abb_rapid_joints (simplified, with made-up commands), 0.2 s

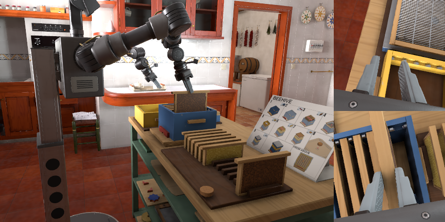R joints 119 30 -116 113 -70 -6 -2, 577 -233 280, 42 -6 -91, -13 -99 1, 19. L joints 104 44 -108 111 -58 -25 -35, 630 267 236, 61 -8 -79, -13 -99 0, 30. Torso joints 825. Base. Camera -128 -1323 470, 45 86 -23, 89 -46 1
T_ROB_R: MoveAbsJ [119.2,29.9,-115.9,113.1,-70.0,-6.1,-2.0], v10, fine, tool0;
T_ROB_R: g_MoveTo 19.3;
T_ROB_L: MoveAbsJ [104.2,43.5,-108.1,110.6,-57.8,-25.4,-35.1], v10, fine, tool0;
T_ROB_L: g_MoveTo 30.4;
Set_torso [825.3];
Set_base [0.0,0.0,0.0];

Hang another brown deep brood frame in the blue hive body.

T_ROB_R: MoveAbsJ [113.9,29.6,-118.1,113.5,-67.0,-12.3,-1.8], v300, fine, tool0;
T_ROB_R: g_MoveTo 0.3;
T_ROB_L: MoveAbsJ [104.2,43.6,-108.1,110.7,-57.7,-25.5,-35.1], v10, fine, tool0;
